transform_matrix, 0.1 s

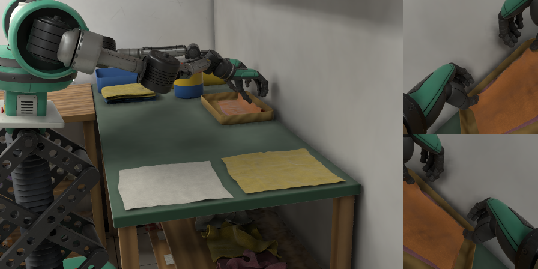R 737 12 76, 39 -2 -92, 92 8 38, 31, tips 15 24 125, 21 70 125, 4 70 126, -12 70 121, -28 72 109. L 765 177 76, 39 -10 -92, -85 35 -40, 31, tips 15 -24 124, 21 -70 125, 4 -70 126, -13 -71 122, -28 -72 109. Base. Camera -88 -1597 533, 34 89 -31, 93 -37 -4
right matrix: -0.070 0.919 0.387 0.737 0.996 0.084 -0.019 0.012 -0.050 0.384 -0.922 0.076; gripper: 0.031; thumb: 0.015 0.024 0.125; index: 0.021 0.070 0.125; middle: 0.004 0.070 0.126; ring: -0.012 0.070 0.121; little: -0.028 0.072 0.109
left matrix: -0.364 -0.846 0.389 0.765 -0.930 0.352 -0.103 0.177 -0.050 -0.400 -0.915 0.076; gripper: 0.031; thumb: 0.015 -0.024 0.124; index: 0.021 -0.070 0.125; middle: 0.004 -0.070 0.126; ring: -0.013 -0.071 0.122; little: -0.028 -0.072 0.109
base: 0.000 0.000 0.000

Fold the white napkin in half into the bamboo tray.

right matrix: -0.072 0.933 0.352 0.721 0.997 0.081 -0.010 0.012 -0.038 0.350 -0.936 0.091; gripper: 0.036; thumb: 0.015 0.021 0.125; index: 0.021 0.073 0.125; middle: 0.004 0.073 0.126; ring: -0.012 0.073 0.121; little: -0.028 0.075 0.109
left matrix: -0.365 -0.860 0.356 0.750 -0.930 0.353 -0.103 0.176 -0.037 -0.368 -0.929 0.091; gripper: 0.036; thumb: 0.015 -0.021 0.124; index: 0.021 -0.073 0.125; middle: 0.004 -0.073 0.126; ring: -0.013 -0.074 0.122; little: -0.028 -0.075 0.109
